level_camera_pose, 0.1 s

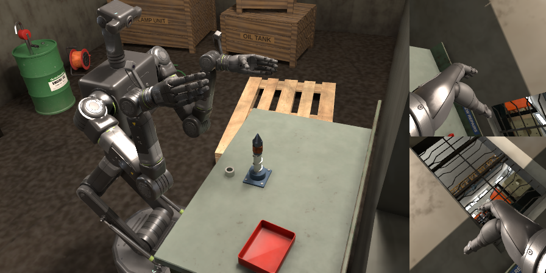R -51 454 879, 96 -17 22, 13 -41 -90, 96, tips 15 -12 123, 21 106 124, 4 106 125, -13 107 122, -28 104 102. L 151 600 1216, 44 -15 -88, -89 -15 -42, 96, tips 15 12 123, 21 -106 124, 4 -106 125, -13 -107 122, -28 -104 102. Base. Camera 1072, -5 59 80, 100 8 0
R487614470596483522513459410096t500500500i500500500m500500500r500500500l500500500 L538650554544485412411485458096t500500500i500500500m500500500r500500500l500500500 B500500500

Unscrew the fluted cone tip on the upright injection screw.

R487613470596483522513459410096 B529477489
